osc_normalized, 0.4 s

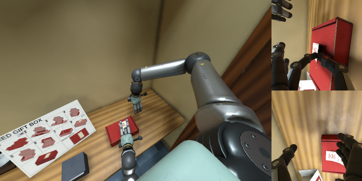R 550 -289 959, 16 -1 -99, -99 4 -16, 101, tips 0 -61 145, 23 59 147, 0 58 147, -23 59 147. L 440 -156 878, 84 -33 -44, -45 3 -89, 0, tips 0 9 144, 23 -83 143, 0 -4 146, -23 -80 144. Base. Camera 126 -46 1549, 64 -39 -66, -52 -86 0

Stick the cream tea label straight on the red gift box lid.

[0.018, 0.098, -0.048, 0.000, 0.000, 0.000, -0.50, 0.000, 0.034, 0.000, 0.000, -0.030, 0.001, 0.000, -0.030, 0.001, 0.000, -0.033, 0.001, 0.000, 0.000, 0.000, 0.000, 0.000, 0.000, 0.99, 0.000, 0.000, 0.000, 0.000, 0.000, 0.000, 0.000, 0.000, 0.000, 0.000, 0.000, 0.000, 0.000, 0.000, 0.000]
